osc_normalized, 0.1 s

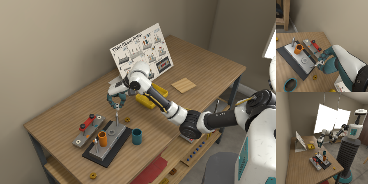R 580 -308 199, 0 0 -100, 99 13 0, 10, tips 15 33 124, 23 56 125, 6 59 126, -10 42 58, -22 42 53. Base. Camera 237 507 1061, 21 -72 -66, -96 -28 0

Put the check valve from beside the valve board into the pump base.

[0.000, 0.004, 0.001, 0.000, 0.000, 0.000, 1.00, 0.000, 0.000, 0.000, 0.000, 0.000, 0.000, 0.000, 0.000, 0.000, 0.000, 0.000, 0.000, 0.000, 0.000, 0.000, 0.018, 0.032, 0.028]
